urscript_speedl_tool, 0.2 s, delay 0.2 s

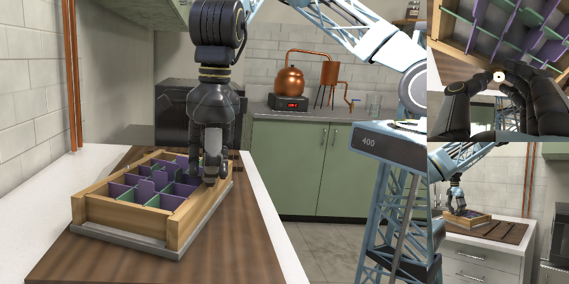R 4 221 585, 0 100 0, -8 0 100, 22, tips 0 -22 175, 30 17 177, 0 24 178, -30 14 176. Camera 331, 2 26 96, 100 -6 0

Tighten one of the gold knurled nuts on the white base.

speedl(in_tool([0.003, -0.001, 0.001, -0.02, 0.00, 1.72]), a=5)
rq_move(242)
set_thumb([0.000, 0.000, 0.000])
set_index([0.000, 0.000, 0.000])
set_middle([0.000, 0.000, 0.000])
set_ring([0.000, 0.000, 0.000])
